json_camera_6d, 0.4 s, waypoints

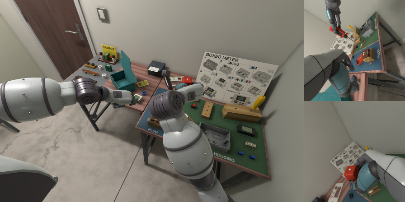R 161 -71 643, 0 -29 96, 100 1 0, 36, tips 21 30 153, 30 86 155, 6 86 154. L -134 20 749, 3 29 96, -98 22 -4, 8, tips 24 -38 133, 26 -78 135, 9 -54 93. Camera 726, 0 -66 -75
{"right": {"position": [0.161, -0.071, 0.643], "rotation": [0.008, -0.957, -0.291, 1.000, 0.008, 0.002], "gripper": 0.036, "thumb": [0.021, 0.030, 0.153], "index": [0.030, 0.086, 0.155], "middle": [0.006, 0.086, 0.154]}, "left": {"position": [-0.134, 0.020, 0.749], "rotation": [0.218, 0.933, -0.288, -0.976, 0.217, -0.036], "gripper": 0.008, "thumb": [0.024, -0.038, 0.133], "index": [0.026, -0.078, 0.135], "middle": [0.009, -0.054, 0.093]}}

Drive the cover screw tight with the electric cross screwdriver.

{"right": {"position": [0.061, -0.063, 0.639], "rotation": [-0.021, -0.959, -0.283, 0.999, -0.031, 0.032], "gripper": 0.021, "thumb": [0.024, 0.057, 0.145], "index": [0.030, 0.067, 0.149], "middle": [0.006, 0.077, 0.151]}, "left": {"position": [-0.134, 0.020, 0.748], "rotation": [0.218, 0.933, -0.288, -0.976, 0.217, -0.035], "gripper": 0.007, "thumb": [0.024, -0.038, 0.133], "index": [0.026, -0.078, 0.135], "middle": [0.009, -0.054, 0.093]}}
